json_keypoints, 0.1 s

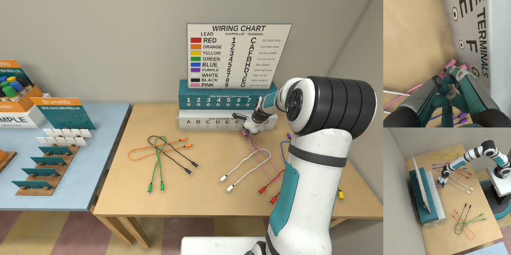R 661 -109 886, 33 -1 -95, 29 -95 10, 11, tips 0 23 109, 13 -6 150, 7 10 149, 3 -3 127, 22 10 83. Base. Head 0 45. Camera 24 186 1557, 71 0 -71, 0 -100 0
{"arm": {"points": [622.2, -108.3, 999.3, 656.9, -94.3, 884.2, 665.8, -123.6, 887.5], "thumb": [0.0, 22.9, 109.2], "index": [13.1, -5.8, 150.4], "middle": [7.2, 10.5, 149.5], "ring": [2.9, -3.5, 126.9], "little": [21.6, 9.6, 83.3]}, "base": [0.0, 0.0, 0.000], "head": [0.001, 0.785]}

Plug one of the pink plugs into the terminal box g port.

{"arm": {"points": [620.8, -108.2, 999.1, 654.9, -91.5, 883.8, 665.3, -126.1, 887.6], "thumb": [0.0, 28.0, 99.7], "index": [7.0, -0.8, 147.4], "middle": [5.5, 4.7, 146.4], "ring": [8.2, -10.8, 116.4], "little": [20.0, 7.0, 92.5]}}
